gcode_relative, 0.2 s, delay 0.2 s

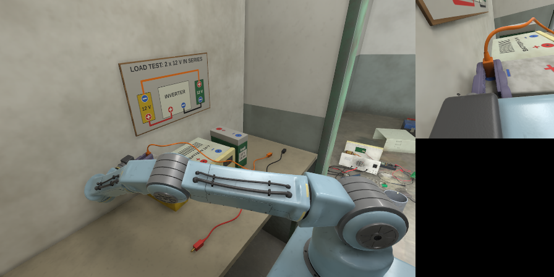R 721 114 184, 17 -98 11, -99 -17 0, 15. Base. Camera 66 428 576, 63 -64 -44, -73 -68 -6

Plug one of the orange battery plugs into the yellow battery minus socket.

G91 G1 X0.0 Y0.0 Z0.0 A0.0 B0.0 C0.0 S24.8
